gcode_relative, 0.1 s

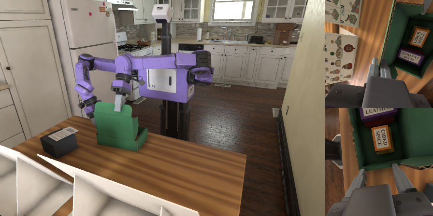R 501 -162 68, -5 38 -92, 99 13 0, 64. L 560 -4 211, 48 6 -88, -87 -12 -48, 8. Base. Camera 1225 523 582, -83 -39 -41, -42 91 -1

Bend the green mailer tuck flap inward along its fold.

T2 G91 G1 X-0.6 Y-0.1 Z-2.3 A0.5 B-4.0 C0.0 S8.0
